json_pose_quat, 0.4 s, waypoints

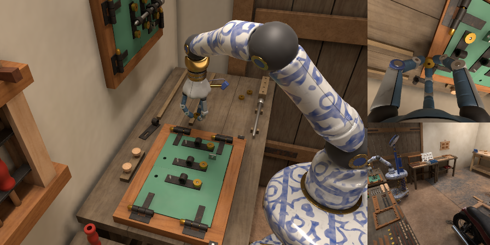R 495 -170 898, -1 -1 -100, 21 98 -1, 19, tips 0 -17 146, 15 9 147, -15 9 146. Base. Camera 273 645 1557, 24 -73 -64, -95 -30 -1
{"arm": {"position": [0.495, -0.170, 0.898], "rotation": [0.003, -0.104, -0.995, 0.006], "gripper": 0.019, "thumb": [0.000, -0.017, 0.146], "index": [0.015, 0.009, 0.147], "middle": [-0.015, 0.009, 0.146]}, "base": [0.000, 0.000, 0.000]}

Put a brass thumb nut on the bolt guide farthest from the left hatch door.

{"arm": {"position": [0.507, -0.096, 0.884], "rotation": [0.004, -0.055, -0.998, 0.003], "gripper": 0.004, "thumb": [0.000, -0.008, 0.142], "index": [0.003, 0.001, 0.140], "middle": [-0.003, 0.002, 0.140]}}
